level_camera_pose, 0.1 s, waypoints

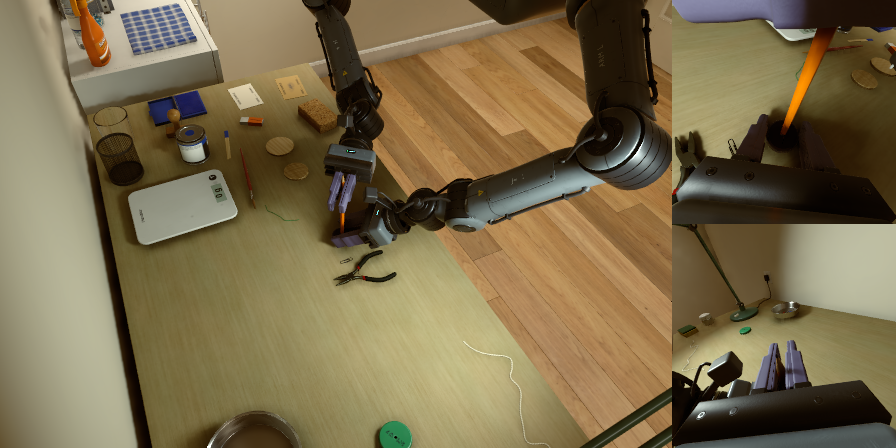R 1 713 678, -27 21 -94, -96 0 27, 11. L 11 840 716, -79 58 22, 27 0 96, 44. Base. Camera 1611, 0 75 66, 100 0 0
R500678420473521406404500527011 L503710429421558522527500596044 B500500500

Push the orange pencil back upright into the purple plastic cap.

R500678420473521406404500527023 L503710429421557523529500596040
